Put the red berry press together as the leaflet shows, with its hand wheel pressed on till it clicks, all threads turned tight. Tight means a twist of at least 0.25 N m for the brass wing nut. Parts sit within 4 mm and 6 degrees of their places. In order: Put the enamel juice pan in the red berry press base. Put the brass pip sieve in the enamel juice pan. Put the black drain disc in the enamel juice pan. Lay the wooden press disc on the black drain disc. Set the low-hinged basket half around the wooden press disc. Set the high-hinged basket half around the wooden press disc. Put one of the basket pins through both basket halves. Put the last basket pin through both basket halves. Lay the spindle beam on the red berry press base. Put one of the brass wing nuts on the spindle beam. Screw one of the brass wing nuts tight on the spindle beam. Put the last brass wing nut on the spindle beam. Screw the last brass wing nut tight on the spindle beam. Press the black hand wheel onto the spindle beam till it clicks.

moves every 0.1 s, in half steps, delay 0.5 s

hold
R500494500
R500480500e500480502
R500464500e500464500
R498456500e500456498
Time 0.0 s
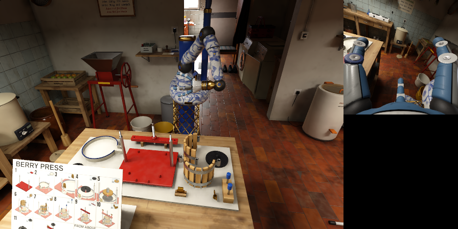C531 R506614532403507522523522595142t500418647i571541647m429541647e554546566

R498460500e500458498
R500472500e502470498
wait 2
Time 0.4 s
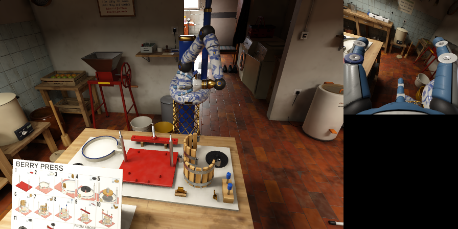C531 R506611532403507522523522595142t500418647i571541647m429541647e553545567

hold
hold
R488496486502476488500
R476492470504454476500
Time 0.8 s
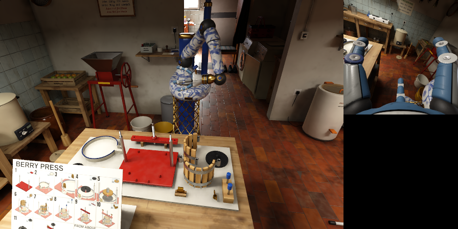C531 R506604532403507522523522595142t500418647i571541647m429541647e553536566

R470488466504444470500
R470490462504442470500
R470492460506440470500
R468492462506440470500
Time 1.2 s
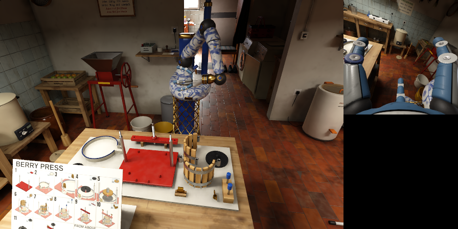C531 R506604531402507521522521595142t500418647i571541647m429541647e554536566

R468492462504440470500
R466492462504442470500
R466494462504442470500
R466494460504440470500
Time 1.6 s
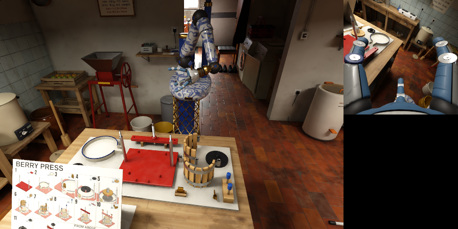C531 R500603523406528482486517598142t500418647i571541647m429541647e543524580

R466494460504440470500
R466494462504442472500
R474496472504456478500
R482496484504472486500
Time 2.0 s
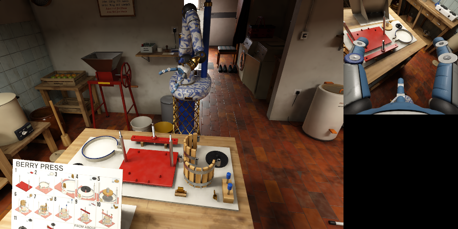C531 R493603513429547448451520585142t500418647i571541647m429541647e529516599

R488496490502480490500
R488494490500482492500
R486498490502482492500
R486500488502484490500
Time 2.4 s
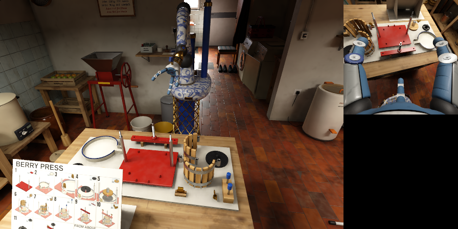C531 R488602504466560428426531560142t500418647i571541647m429541647e520514612

R490504490502488494500
hold
R500500500500500500500
hold
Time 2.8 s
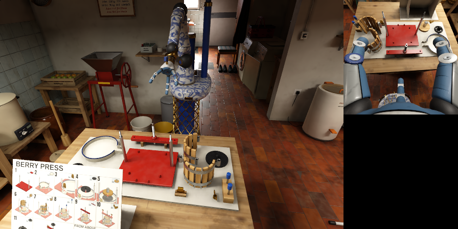C531 R486602502481563424421536549142t500418647i571541647m429541647e514515613

hold
B502500500
B506501500
R500500498 B513503499
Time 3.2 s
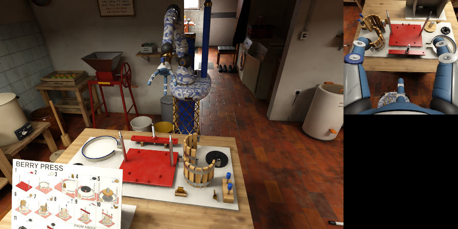C531 R485602500489564424419538544142t500418647i571541647m429541647e503516614

B519505499
B525506499
B529506499
B534507499
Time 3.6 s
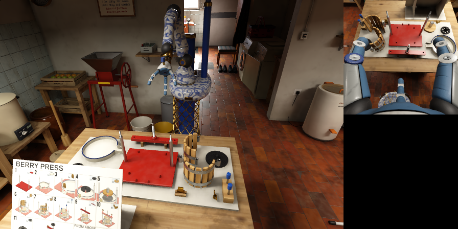C531 R484602500489564424419538544142t500418647i571541647m429541647e504516614

B539508499
B542509498
B544510498
B547511498
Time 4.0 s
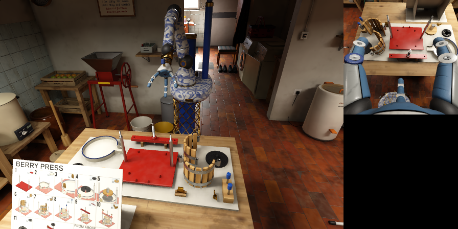C531 R485602491489564424419538544142t500418647i571541647m429541647e504516606

B548511498
B549511498
B549510498
B548510499
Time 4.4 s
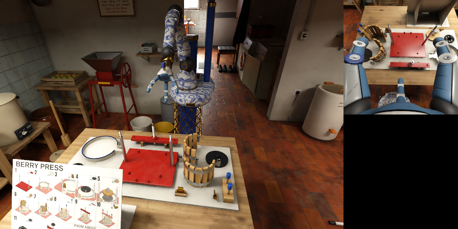C531 R485602474488564424419538545142t500418647i571541647m429541647e505516590

B545510499
B542510498
B539509498
B536507499
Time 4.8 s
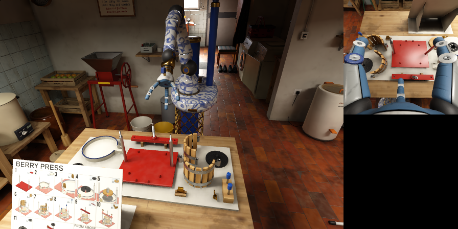C531 R486602454488564424419538545142t500418647i571541647m429541647e507516570

B531506499
B526506499
B520505499
B515503499
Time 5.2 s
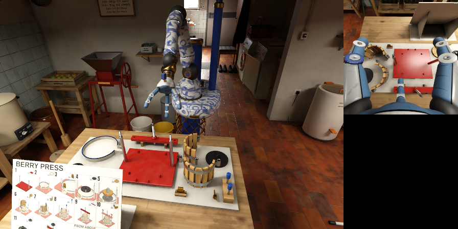C531 R487602435488564424420538546142t500418647i571541647m429541647e508516550

B509502500
hold
hold
hold
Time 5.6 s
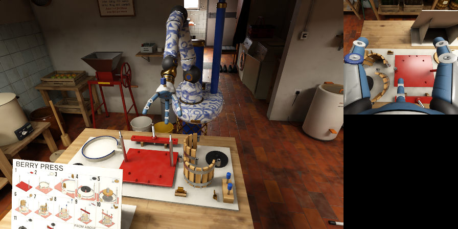C531 R487602422487564424420538546142t500418647i571541647m429541647e509516536

hold
hold
hold
hold
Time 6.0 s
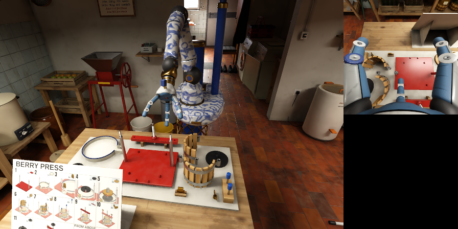C531 R487602418487564424420538546142t500418647i571541647m429541647e509516532

R498498500
R490490496498504502500
R472470488492512504500
R450446478486520508500
R428426474480528510500
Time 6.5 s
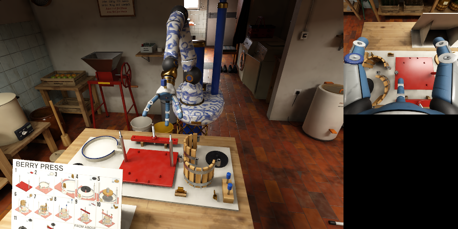C531 R487602419487564424420538546142t500418647i571541647m429541647e509516532

R408406472476536514500e546494482
R394394476472542518500
R384390482472548520500
R380392490472554520500e556502440
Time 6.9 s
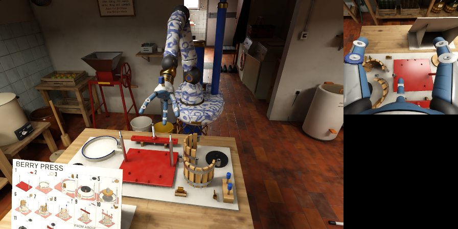C531 R483598417482561423422538549142t500418647i571541647m429541647e511516532

R378404498474558518500e544508426
R378430506478558514500e528514416
R378458514482558510500e512522408
R380490524484558504500e494530404
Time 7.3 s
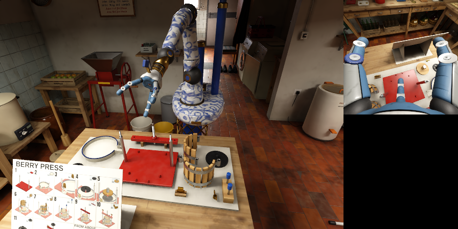C531 R462578412455544422433541562142t500418647i571541647m429541647e520515528

R386520532488558498500e476534408
R394546538490554490500e462538416
R404568544492548486500e452540428
R416578546494542484500e448538440
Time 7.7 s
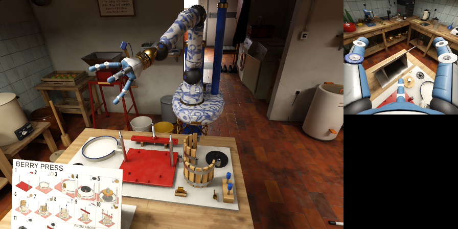C531 R436559412423526441456546577142t500418647i571541647m429541647e529516513

R432576544496536482500e448534454
R448568538498530482500
R466552530498522486500
R482532518498512492500
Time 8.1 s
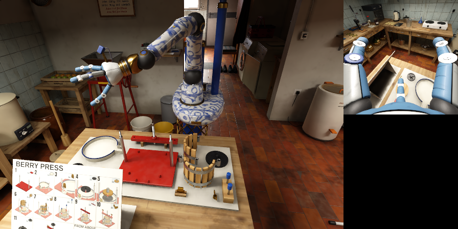C531 R412564420407526473491554584142t500418647i571541647m429541647e525523495

R494514508
hold
hold
R500498500
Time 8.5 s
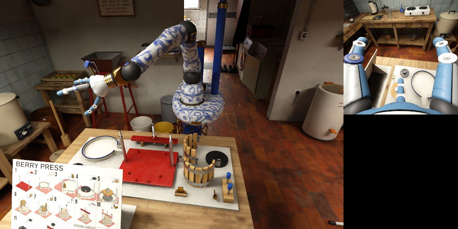C531 R398580429407537496518555581142t500418647i571541647m429541647e515530484

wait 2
R498502502500502498500
R492514508500506496500
R478540520498514490500
R466574536496524480500
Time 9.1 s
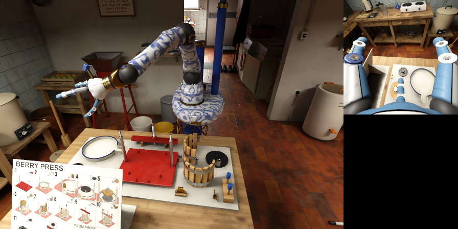C531 R397583431408539499522555580142t500418647i571541647m429541647e513532483

R456608554492532470500
R454640570488540460500
R460668582484546450500
R474686588480548440500
R492684582472548434500
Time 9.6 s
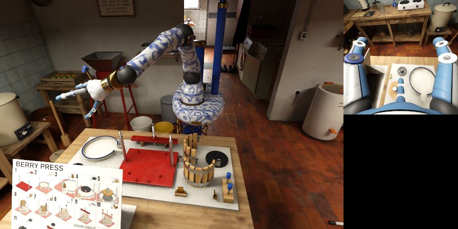C531 R395587433409542503528555579142t500418647i571541647m429541647e510534481

R506668570464546434500
R516644554460542438500
R518612536460536446500e416564562
R516578520462528456500e434554556
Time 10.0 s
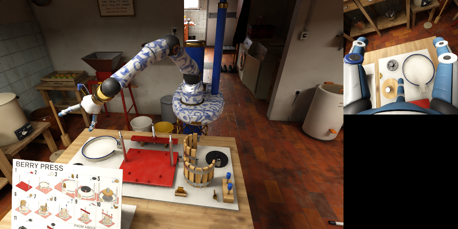C531 R387616447428566522563548561142t500418647i571541647m429541647e492544478

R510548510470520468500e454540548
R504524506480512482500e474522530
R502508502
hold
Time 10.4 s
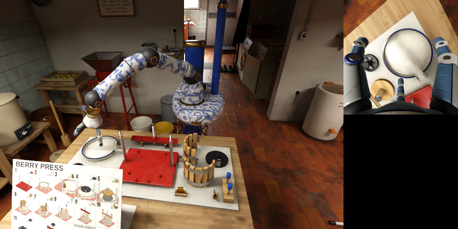C531 R389653462474594520594521526142t500418647i571541647m429541647e468559488

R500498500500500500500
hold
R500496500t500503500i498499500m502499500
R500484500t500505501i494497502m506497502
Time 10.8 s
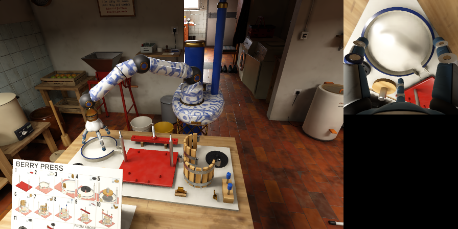C531 R392665464499600501600500508142t500418647i571541647m429541647e458568497

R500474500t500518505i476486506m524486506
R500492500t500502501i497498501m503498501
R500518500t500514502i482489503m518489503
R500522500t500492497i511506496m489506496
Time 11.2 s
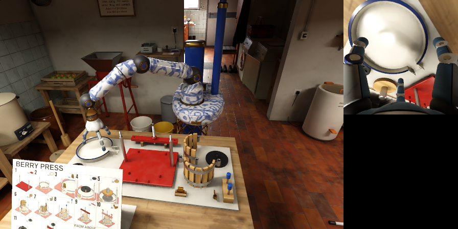C531 R392665464500600500600500508142t500418647i571541647m429541647e458568497

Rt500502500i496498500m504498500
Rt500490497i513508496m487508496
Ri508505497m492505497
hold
